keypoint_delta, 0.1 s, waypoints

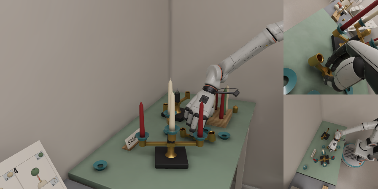R 242 591 1065, -18 98 8, -53 -3 -85, 24, tips 22 43 176, 34 90 178, 8 87 177, -14 57 89, -30 57 81. Base. Camera 627, -1 34 94, 100 3 0

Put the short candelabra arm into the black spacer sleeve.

R494461516492500486508501511t501519494i498489497m500493498r500500496l501500497
